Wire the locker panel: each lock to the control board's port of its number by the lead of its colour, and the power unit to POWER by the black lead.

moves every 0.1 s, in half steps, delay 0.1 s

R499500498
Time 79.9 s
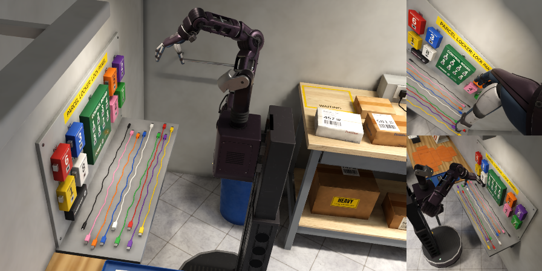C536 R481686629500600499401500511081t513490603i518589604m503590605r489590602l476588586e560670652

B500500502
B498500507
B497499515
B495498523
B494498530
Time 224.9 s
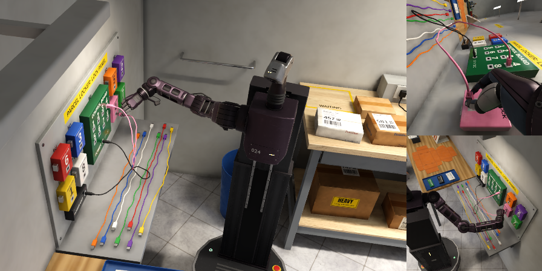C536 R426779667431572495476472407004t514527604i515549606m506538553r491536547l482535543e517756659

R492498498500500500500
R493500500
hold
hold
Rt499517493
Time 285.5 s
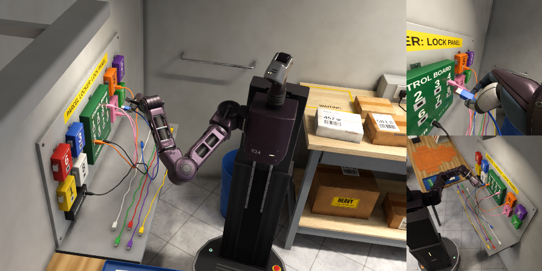C536 R442736610445582519509483598004t514527604i513550605m506538554r492536548l482535543e497741534

R462554540474502495500
R460536530482502497500
R458518519t500512496i502488496
R461506510497500499500
R470500505t500510497i502489497r499501499
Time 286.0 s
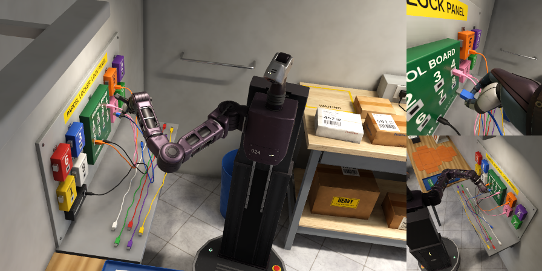C536 R431747618449586506511500599004t514527604i513550605m506538553r492536548l482535543e488735541

R480498503t500506498i501493498
R489498502t500504499i501495498
Rm500500501r500499501l500500501
hold
Rm500500502r500499502
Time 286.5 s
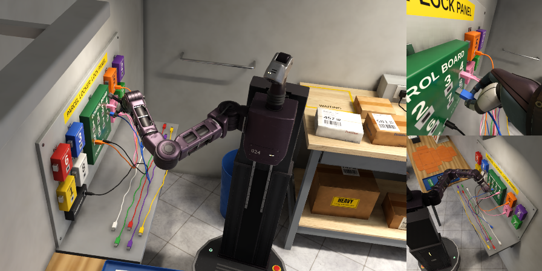C536 R427747618449586506510500599005t514526604i513550605m506538554r491536548l482535543e486735542

hold
hold
R497496499499500494500t500507498i501494498
R493496500499498487500t500508498i501493498m500500499r500500499
R488494503499498479500r500501499
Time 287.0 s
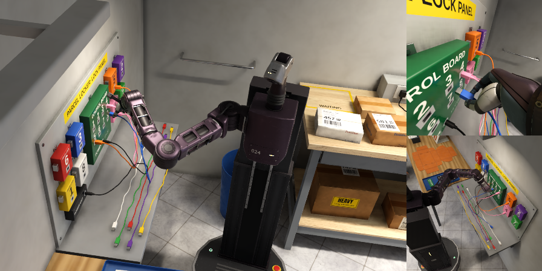C536 R426747618452588505510500600005t514527604i514550605m506538555r491535549l482535544e485734543

R485494502500496477500m500500498r500501498l500500499e479472520
R485496502499498484500i501492498e483464515
R488498500500498493500e491472508
R491498501e494486506
R491498501
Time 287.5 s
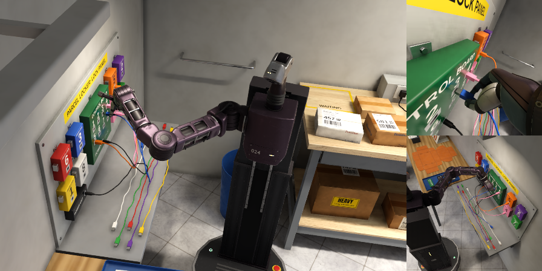C536 R423747618463593504508499600005t514527604i513550605m506538553r491536547l481535543e482727546

R491498501
R493498500
Rt502510497i502490496
Rt503512496i502488495
Rt503514496i502486495
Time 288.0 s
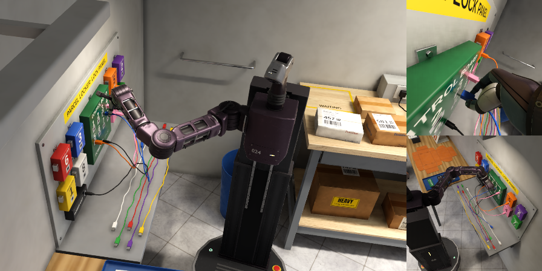C536 R421746619463593504508499600004t512527604i513550605m506538553r491536547l481535543e481727547

Rt503516495i502485494
Rt503517494i503483493
Rt505527488i506474486
R497502499t506533482i507468480
R494502499
R492500498t506534482i507467480
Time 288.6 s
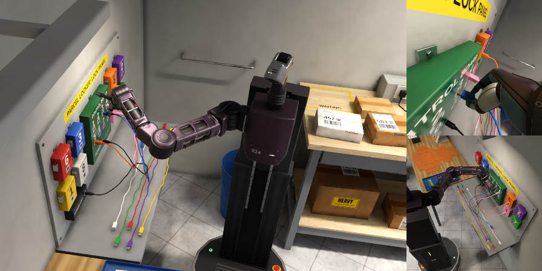C536 R421747619463593504508499600002t512529604i513550605m506538553r491536547l481535543e481727547

R487500498i508467479
R481502496t507533482
R480502494
R473502491
R470504490
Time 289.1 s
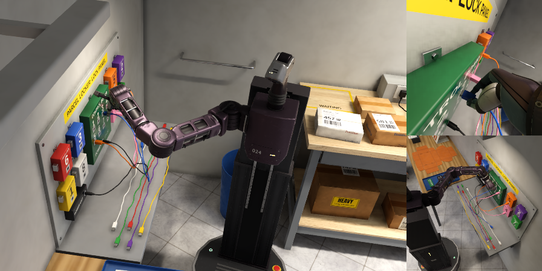C536 R419746618463593504509499600002t510529604i513550605m506538553r491536547l481535543e480727549

R470506490t508533482i508467480
R473506491
hold
hold
hold
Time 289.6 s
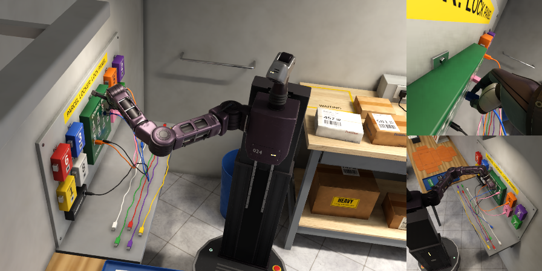C536 R417746618464593504509499600000t504532602i513553605m506538553r491536547l481535543e479727550

R491508489500498507500t511527486i507467482
R501508490500500514500t505513495i503484494
R505508490501500513500t500499500i500501500
R509506492501500509500t500497500i500502500
R520504497501500509500t500495500i500503499
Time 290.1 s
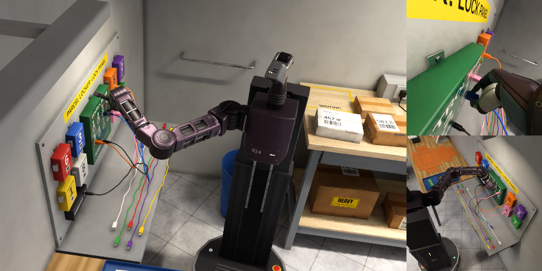C536 R418747617457590505510499599002t505532602i513556606m506538553r491536547l481535543e482729546

R530502503500500512500t499495500i500502499
R533498503499500510500
R528498504501502509500t502496501i500499500m500499503r500499502l500500501
R515500505t505496502m500499506r500498503l501498503
R504502502499500503500t506496502m500499506r500498505l501499504
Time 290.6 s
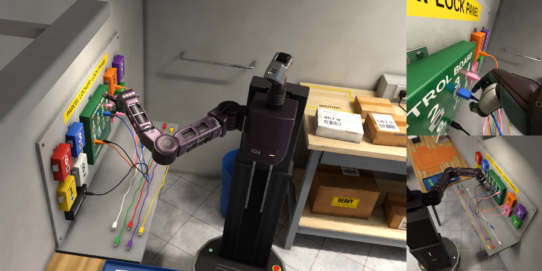C536 R423747618449586506511500599009t505526602i513558605m506537555r491535548l481535544e485731543

R501500502t505497501m500500505l500499502
Rt504499501m499500504l500500501
Rm499500502r500500502l500500501
Rm500500502
Rr500500502l501500501
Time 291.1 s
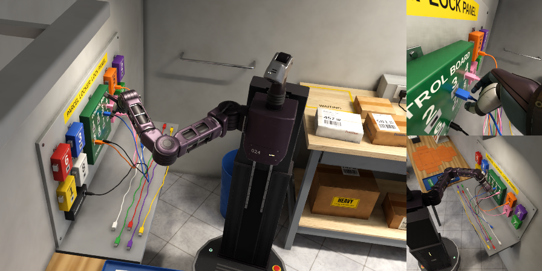C536 R423748618449586505511500599012t512522605i513557605m505536562r492534554l482533547e485731543

Rt501504500i500496500r500500502l501500503
R504500500
Rt500505500i500496500
Rt500505500i500496500
Rt500505500i500496500
Rt500505500i500496500
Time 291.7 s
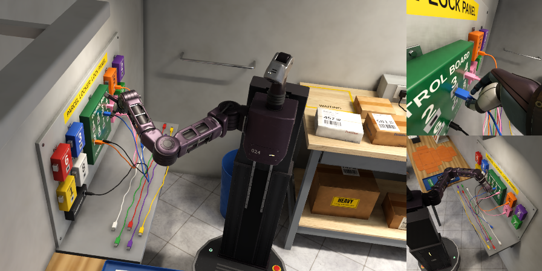C536 R424748618449586505511500599003t513529605i513551605m506536563r492534555l482533550e485731543

Rt500505500i501496500
Ri500496500
Rt500502499i500499500
Rt501510496i501492497m500500499r500500499l500500499
Rt502518493i503484493m500500497r500500497l500500498
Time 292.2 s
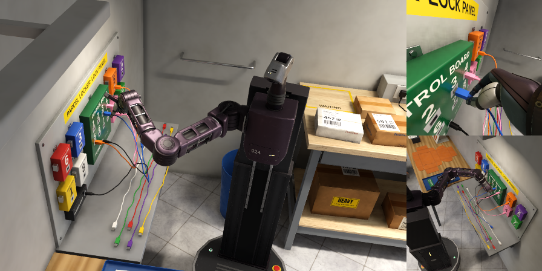C536 R424748618449586505511500599000t512532605i513548605m506536562r492534555l482533550e485731542

Rt503523489i504478489
R500498500t503523490m500500497l501500498
R497498499t503523489m500500497r500500498l501500498
R493498500t503524488i504477488r500500498
R486500500m500500497r500500498l500500498
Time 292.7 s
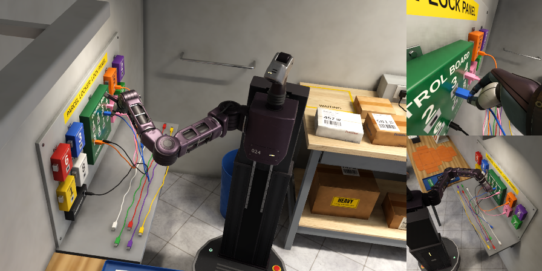C536 R423748618449586505511500599000t512534604i514548605m506536558r492534551l482533547e485731543

R478502499r500500498l500500498
R473504498t505523489m500500497r500500498
R472504496
R470506493501498502500m500500498r500501498l500501498
R469506491
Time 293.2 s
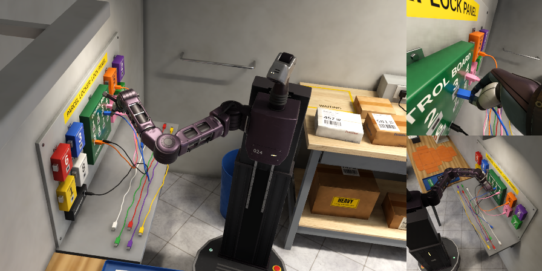C536 R422747619449586506512500599000t509536603i513550605m506537554r492534549l482534544e484731545

R469506489
R471506492m500501499r500501499l500501499
R472506494
hold
R472506494
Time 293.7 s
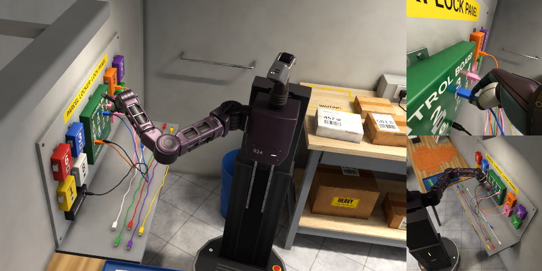C536 R422747618450586506513500599000t509536603i513550605m506538553r492535547l482535543e484731544

hold
hold
R472506494
R475504494t506520491i505476489r499501500
R482502494t505509496i503486494m500499502r500500501l500500502
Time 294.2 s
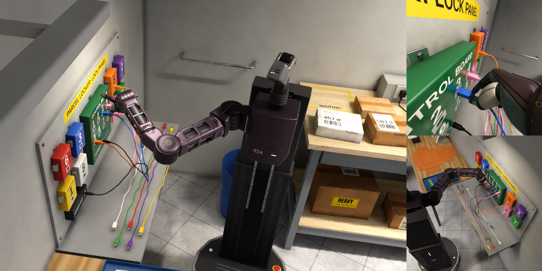C536 R422747618450586506513500599000t509536603i513550605m506538553r492535547l482535543e484732544

R492498495t504494500i501500499m500499506r500499505l501497504
R508488497t503487501i500506500r500499507l500499505
R525474499t502486501i499507500r500499506l500499503
R541460498i500506500m499500502
R549448495t500496500i500503500m499500502r500500502l500500501
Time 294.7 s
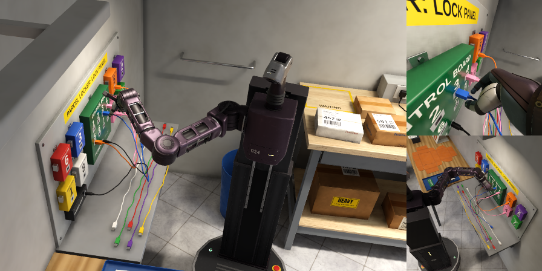C536 R425743617449586505511500599012t513522604i513557605m506537559r492534554l482533548e486729541

R545440496i500500501m500500502l500500501
R537442496501500497500t500501500i500499500m500500502l500500501
R535454495503498493500m500500502l501499502e511468491
R536474494508494490500
R540496489512492485500
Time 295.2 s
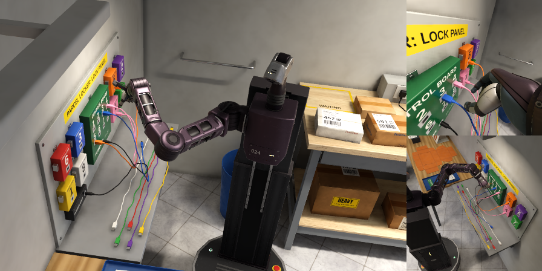C536 R435731616452587507509497600012t513522604i513557605m505536562r492534556l482532550e489722538

R544516484515488479500
R548536482518486472500
R548546482521486470500
R548548482521486470500
R548548482520484468500
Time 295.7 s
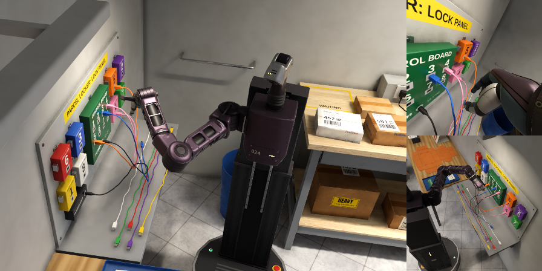C536 R447740612471594518494480598012t513522604i513557605m505536562r492534556l482532550e498732531

R549550484520484468500
R547550492520484468500
R544548506519484470500
R537546522516482469500
R529546543513480468500
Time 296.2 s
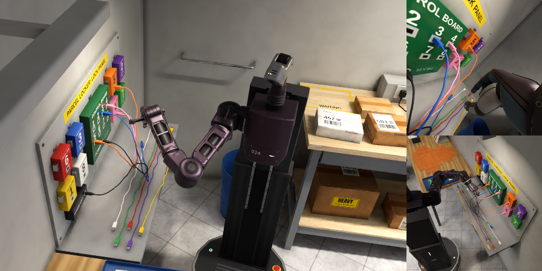C536 R459753612494595532472468591012t513522604i513557605m505536562r492534556l482532550e507744528

R525546560511478469500
R523546571511478469500
R522544573510480468500
R522544573510480468500e463540547
R522544573510478468500e467552553
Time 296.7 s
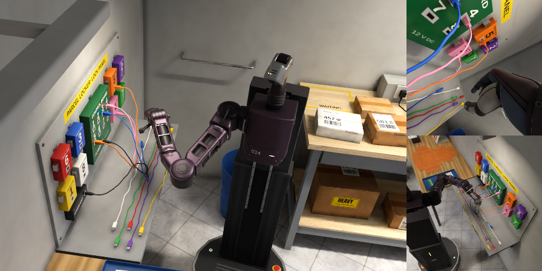C536 R465765630514590542447471580012t513522604i513557605m505536562r492534556l482532550e499751536

R522546573511478469500e473560559
R521546567511476472500
R516544556510474475500
R514542545508470479500
R508542532508466483500
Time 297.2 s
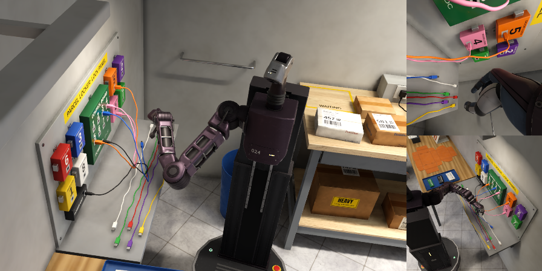C536 R469777646524580555425480563012t513522604i513557605m505536562r492534556l482532550e496767550

R505540523507464489500
R503540517505462490500
R504540514506462491500
R502540515506462491500
R502540515506462491500
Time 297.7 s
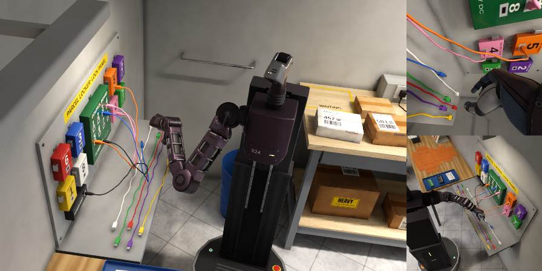C536 R470788652512574566407486533012t513522604i513557605m505536562r492534556l482532550e508785562

R502540515506462491500
R502542515505462490500
R502542515505460490500
R501540513506462491500
R497538514506466491500
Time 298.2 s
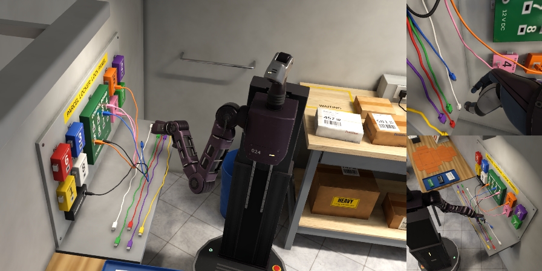C536 R469798656495570571400494499012t513522604i513557605m505536562r492534556l482532550e525797577

R490536514505470492500
R477532512504476495500
R463526509503484498500
R449522506e469496515
R442518505500498500500
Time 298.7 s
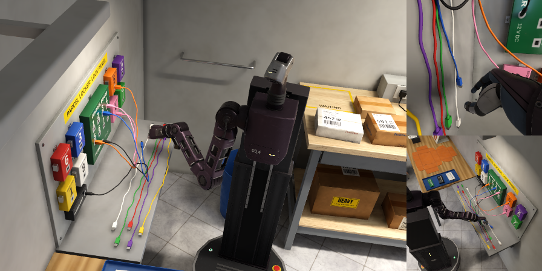C536 R462806660485568572402498481012t513522604i513557605m505536562r492534556l482532550e528799586

R443516503
R452512502
R463508502
R477506500
R488502500
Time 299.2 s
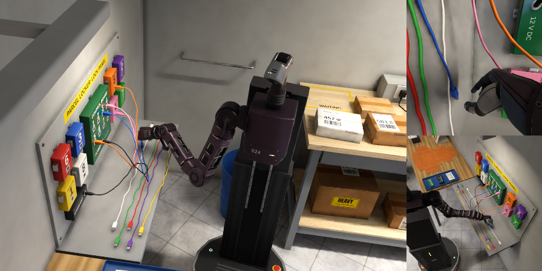C536 R450810661485568571402498481012t513522604i513557605m505536562r492534556l482532550e520798588

R496500498
hold
hold
R502500499
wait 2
R500506500
R501516502
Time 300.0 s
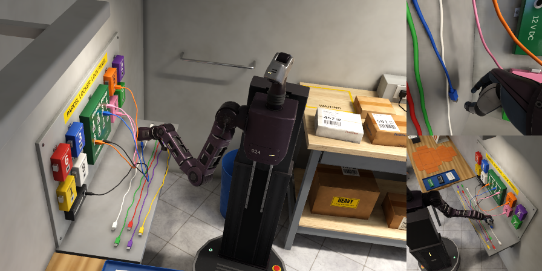C536 R449810661485568571402498481012t513522604i513557605m505536562r492534556l482532550e520798589

R500528504500498500500
R499538506e505500504
R499538506
R499532503
R500522500
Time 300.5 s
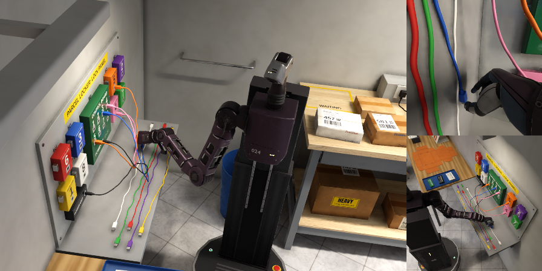C536 R449819662484569571402498480012t513522604i513557605m505536562r492534556l482532550e522798590

R501516497
R501508497
hold
R502502499t501502500i500497500
Rt501504500i500496500
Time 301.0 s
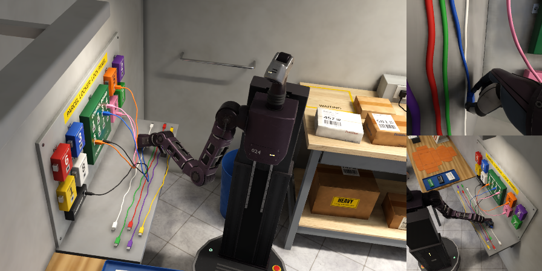C536 R448822662484568571402498480011t511523604i513556605m505536562r492534556l482532550e522798590

Ri500495500
Ri500495500
Rt502504500i500495500
Ri500495500
Rt502504500i501495500
